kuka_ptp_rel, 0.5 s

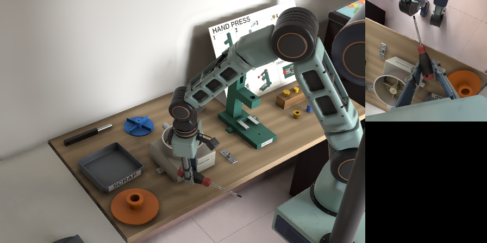R joints -43 26 -8 116 -7 43 4, 382 210 864, 2 -16 -99, -60 79 -14, 32. Torso joints 310. Base. Camera -466 935 1949, 61 -49 -63, -61 -79 3

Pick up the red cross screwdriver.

PTP_REL {A1 3.89, A2 -7.34, A3 -6.89, A4 8.95, A5 14.40, A6 -7.36, A7 24.91}
GRIP(0.0)
